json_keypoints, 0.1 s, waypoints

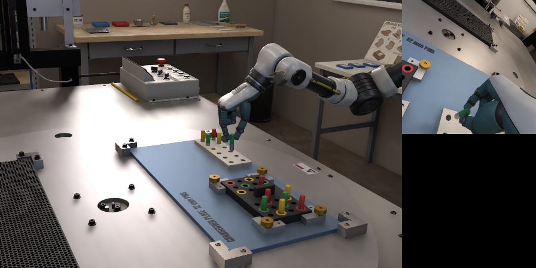R 524 -546 97, 1 0 -100, 86 -51 1, 0, tips 15 36 124, 16 58 125, 7 44 65, -10 41 58, -21 40 52. Base. Camera 1425 315 533, -64 -70 -33, -75 67 4
{"arm": {"points": [523.4, -545.7, 216.6, 515.5, -541.1, 96.5, 532.7, -551.3, 96.7], "thumb": [14.8, 36.0, 124.2], "index": [15.8, 57.7, 125.4], "middle": [6.9, 43.8, 64.9], "ring": [-9.6, 41.0, 57.5], "little": [-21.3, 40.1, 52.4]}, "base": [0.0, 0.0, 0.000]}

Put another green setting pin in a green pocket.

{"arm": {"points": [553.2, -441.1, 216.6, 544.6, -436.3, 96.6, 561.9, -446.4, 96.7], "thumb": [15.8, 47.2, 120.6], "index": [17.7, 46.4, 121.6], "middle": [6.9, 44.3, 63.2], "ring": [-9.8, 40.7, 57.9], "little": [-21.1, 40.4, 51.8]}, "base": [0.1, -0.1, -0.001]}
